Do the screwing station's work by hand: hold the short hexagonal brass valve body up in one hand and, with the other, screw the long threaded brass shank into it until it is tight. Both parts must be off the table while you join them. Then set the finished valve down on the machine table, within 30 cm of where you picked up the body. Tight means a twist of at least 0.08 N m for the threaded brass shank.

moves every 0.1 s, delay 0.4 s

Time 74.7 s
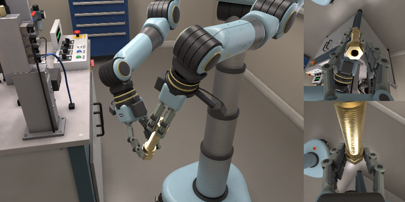C532 R500628389538585464430502429036e511560480 L508598380476592530465521408045e576546421

L500499501512451485500
L500499501513451485500
L501499500513450484500
L501499500513450484500
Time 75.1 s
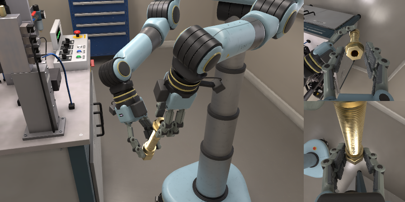C532 R500628389538585464430502429036e511560480 L508598380476592530542537417045e576546421

L500499501513451485500
L500499501513451485500
L501499501513450484500
L501499500513450484500
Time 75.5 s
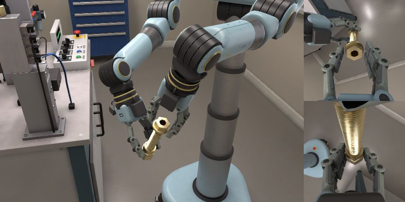C532 R500628389538585464430502429036e511560480 L508598380476592530592531477045e576546421

L500500500513451484500
L500499501513451484500
L501499501513450484500
L501500501513450485500
